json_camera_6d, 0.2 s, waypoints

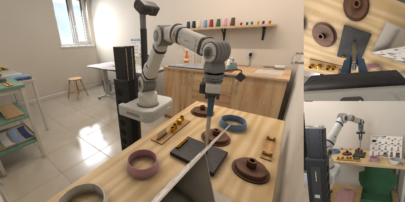R 224 42 639, 3 93 36, -31 35 -88, 16. Base. Camera 500, -3 -93 -36
{"arm": {"position": [0.224, 0.042, 0.639], "rotation": [0.949, 0.088, -0.303, -0.314, 0.354, -0.881], "gripper": 0.016}, "base": [0.000, 0.000, 0.000]}

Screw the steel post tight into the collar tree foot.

{"arm": {"position": [0.224, 0.042, 0.639], "rotation": [0.684, 0.255, -0.683, -0.729, 0.267, -0.630], "gripper": 0.000}, "base": [0.001, 0.000, 0.000]}
